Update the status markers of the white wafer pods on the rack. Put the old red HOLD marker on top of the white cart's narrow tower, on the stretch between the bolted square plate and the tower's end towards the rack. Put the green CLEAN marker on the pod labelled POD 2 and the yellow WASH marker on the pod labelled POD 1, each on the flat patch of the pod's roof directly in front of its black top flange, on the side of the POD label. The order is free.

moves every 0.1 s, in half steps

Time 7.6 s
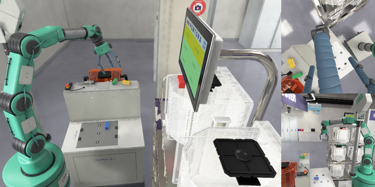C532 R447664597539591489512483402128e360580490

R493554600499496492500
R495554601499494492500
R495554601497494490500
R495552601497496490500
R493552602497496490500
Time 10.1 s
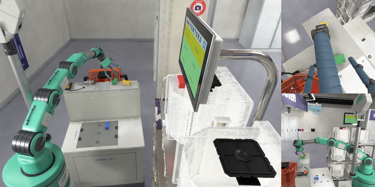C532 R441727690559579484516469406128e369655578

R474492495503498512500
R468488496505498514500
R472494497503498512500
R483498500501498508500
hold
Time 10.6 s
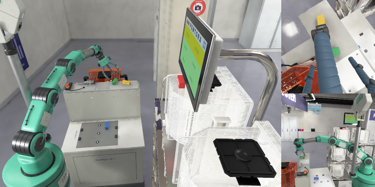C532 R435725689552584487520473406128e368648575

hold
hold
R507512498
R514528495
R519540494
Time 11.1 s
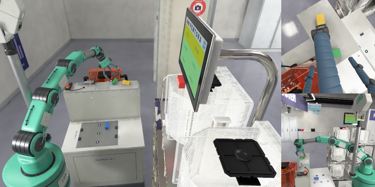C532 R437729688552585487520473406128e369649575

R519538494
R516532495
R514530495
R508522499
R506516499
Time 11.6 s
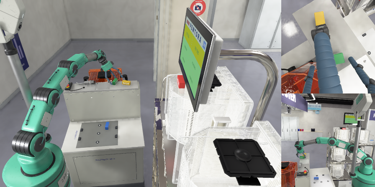C532 R440737688552585487520473406128e372652575

hold
R501502498
R498498499500500500460
R498500499500500500460
R500500500500500500460
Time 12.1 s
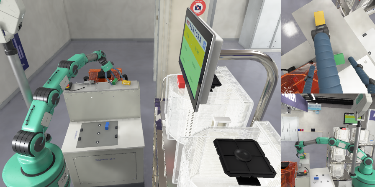C532 R440738687552585487520473406122e372652575

hold
R500498500500500500460
R500498500500500500460
R501496498500500500490
R501484496500500500490
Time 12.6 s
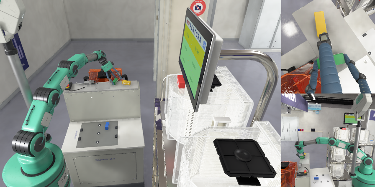C532 R440738687552585487520473406092e372652575

R502470491500500500490
R504454478
R509446464
R510448457
R509462462
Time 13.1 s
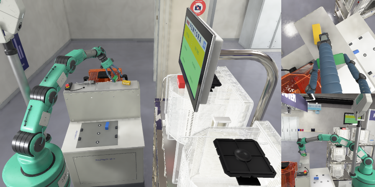C532 R442727681552585488521474406092e372640569

R505482476
hold
hold
hold
hold
hold
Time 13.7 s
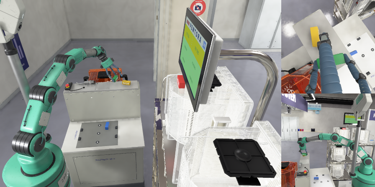C532 R443724678552585487520473406092e372637566

hold
R501498498
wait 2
R500498500
hold
R503492490
R508482469
R514470445
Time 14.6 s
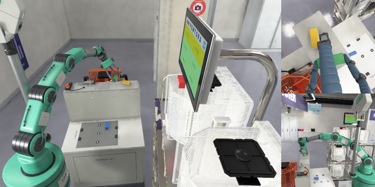C532 R444723675552584487520473406092e372634564

R518464423
R523462410500498503500
R524460401
R527460398499500502500
R527462398
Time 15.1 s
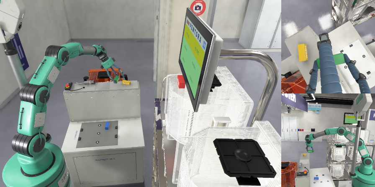C532 R450713651552585489522475406092e372613543

R525462396497500500500
R526462395
R527462398
R527464398497500500500
R528464396497498500500
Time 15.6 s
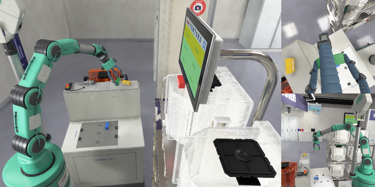C532 R457703623552585489523474406092e370597521

R526464395
R527462398499500502500
R527462398499500502500
R527464398500498500500
R528464396
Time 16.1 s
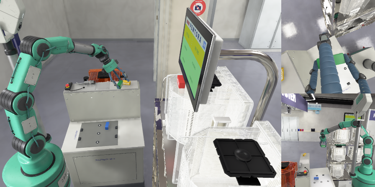C532 R464694595552585491526475407092e366586498

R527464398497500500500
R527464398497498500500
R528464399
R527464398
R527464398497500500500
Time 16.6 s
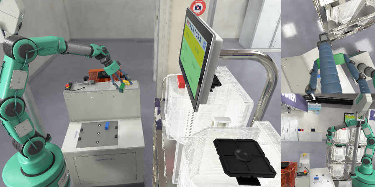C532 R472684567552585492528474407092e359580478

R527464398497498500500
R528462396498498499500
R527462398
R527462398498498499500
R527462398
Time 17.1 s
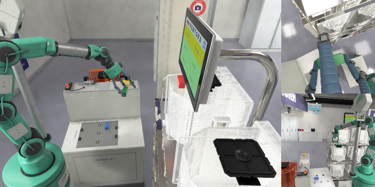C532 R479675539553585493530474408092e349576462

R528462396
R529464397497500500500
R528464399497498500500
R528464396
R528462396498498499500
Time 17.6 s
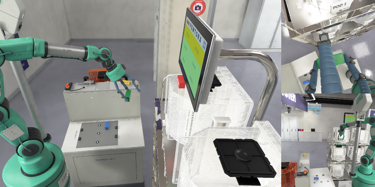C532 R486665511552585494532474409092e339575454

R528464399
R528464399
R528462396498500499500
R528462396498498499500
R529462397
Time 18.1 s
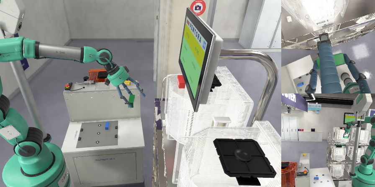C532 R493656483553585496534474410092e333575453

R529464397497500500500
R529464397497498500500
R529464397
R529464397498500499500
R528464396
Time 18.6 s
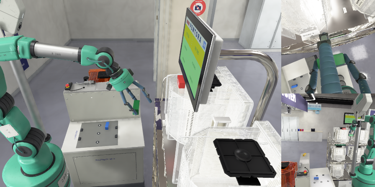C532 R501646455552585497537475410092e335574455

R528462396498500499500
R528464396497498500500
R531466398
R531464396
R528464396498500499500
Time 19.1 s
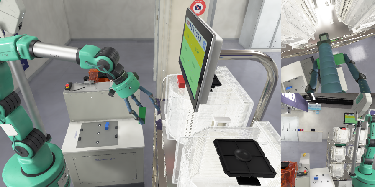C532 R508637427552585498538474411092e345573454

R528464396
R529466397498500499500
R529466397
R528464396498498499500
R529464397
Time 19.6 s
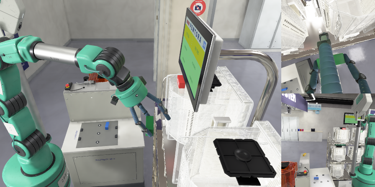C532 R516627399552585499540475412092e359574448

R529466397
R529464397
R527464398498500499500
R527468400
R525468406
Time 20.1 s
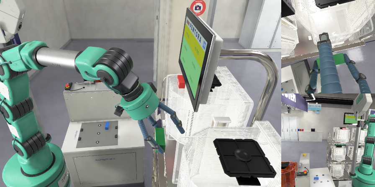C532 R523618371552585500541475412092e376578435

R522474421
R516478439
R510486463
R505492484
R500498497498500499500
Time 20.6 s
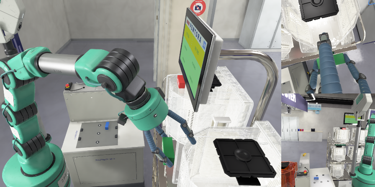C532 R527613357553585499540474412092e385582426

R499500502
hold
hold
hold
R500500500
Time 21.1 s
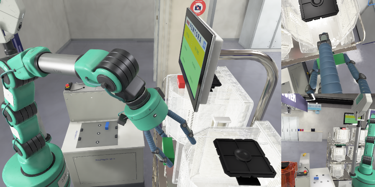C532 R527613357553585499540474412092e385582426

hold
hold
hold
hold
R519496502
R540494500
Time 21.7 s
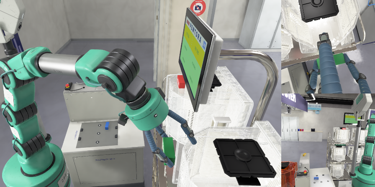C532 R528613357553585499540474412092e386582426

R567498498
R580504497
R583514500
R577522500
R558526499
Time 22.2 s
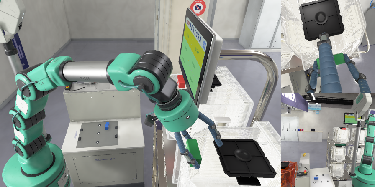C532 R548615356552585499541474412092e405592418

R538526499
R522524501
R513520500
R507518500
R503514500
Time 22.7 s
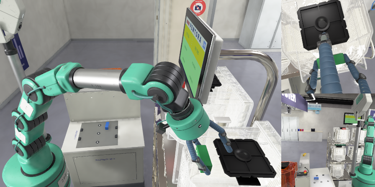C532 R555622356553585499540474412092e408595417

hold
R500506500
hold
hold
R501506498500500500536
hold
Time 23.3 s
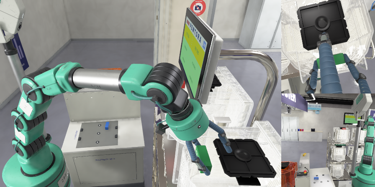C532 R554622356553585498540473412092e408594418

hold
hold
hold
hold
R497490500
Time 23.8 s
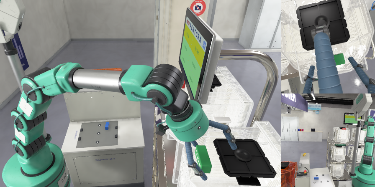C532 R554623356553585499540473412128e408594417

R492478501
R475464504
R455460506
R435470514500502500500
R419486524500504500500
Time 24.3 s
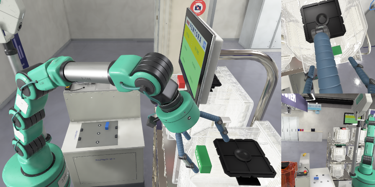C532 R546615358554584498539473412128e400589421

R414502538501508498460
R420516550500512497460
R429524562500514497460
R438528576501516496500
R448524586499520494460
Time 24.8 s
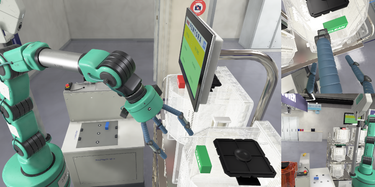C532 R527619370557582493530472409111e372577438

R462518594498522493463
R475508601498522493500
R486500602499524494500
R495492604498524493500
R504486605496526492500
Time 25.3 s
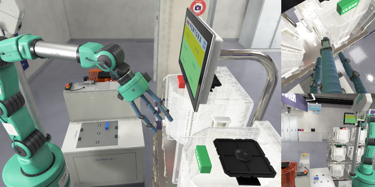C532 R519622399560577476504467406061e353574452

R507484605497526490500
R511482603497528490500
R513484602497528490500
R513484602494528491500
R512484601494528491500
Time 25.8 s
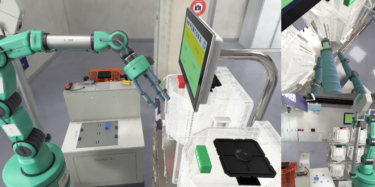C532 R522617427557570457476463410061e352574455

R512484604494528491500
R512486604493528492500
R511488603493528492500
R511492603493528492500
R511494603492526494500
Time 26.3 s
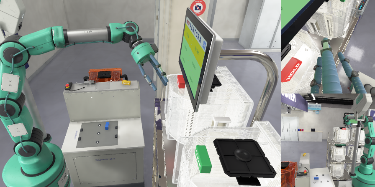C532 R525613453550563440453461421061e367576463

R512496604491526496500
R512498604491524496500
R515498604491524496500
R519498602492522497500
R530500597494520498500
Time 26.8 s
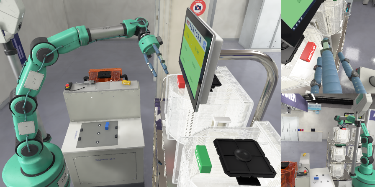C532 R528612484536554424433458438061e390584481

R538498586494518498500
R544498575494514498500
R558496559494512498500
R569494542496508499500
R564496518497504500500
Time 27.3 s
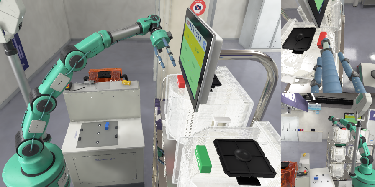C532 R542610504527551418425457449061e416602500

R550496500
R529496494e528520509
Re507498500
hold
hold
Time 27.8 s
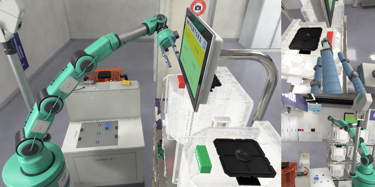C532 R548609504526550417425457450061e424608503

R505510486500500500500
R504520471500502500500
R505528454500504500500
R508532443500506500500
R511532446500506500500
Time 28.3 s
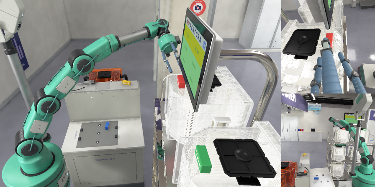C532 R550615495524550416423457453061e422606498

R510524450502504501500
R508518459
R507512468
R505510476
R504508485
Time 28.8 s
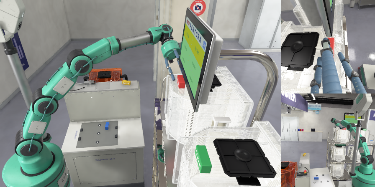C532 R552620485522550416423457454061e422604493

R503504492500500500500
hold
R497498500500500500460
R500500500500500500460
R500500500500500500460
